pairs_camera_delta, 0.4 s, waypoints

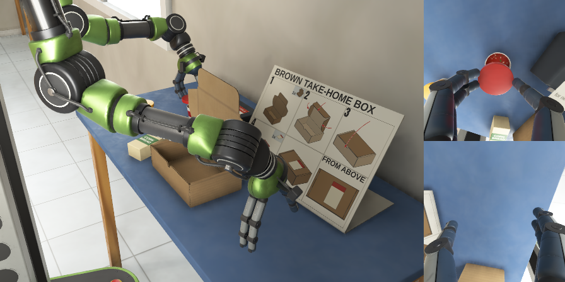R 125 173 940, 13 87 48, -73 41 -55, 126, tips 0 -75 146, 12 74 147, -12 74 147. L -74 -156 1555, 0 86 51, 79 31 -53, 56, tips 0 40 145, 12 -33 147, -12 -33 147. Base. Camera 1528, -1 -87 -49

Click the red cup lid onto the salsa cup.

R: position x=+0 y=+0 z=+0 rotation rx=+0.0 ry=+0.0 rz=-0.1 | L: position x=-1 y=+6 z=-6 rotation rx=-0.5 ry=+1.4 rz=+0.9 grip=-15 thumb thumb_x=+0 thumb_y=-10 thumb_z=-1 index index_x=+0 index_y=+8 index_z=-1 middle middle_x=+0 middle_y=+8 middle_z=-1 | base forward=+0 left=+0 turn_left=+0.0
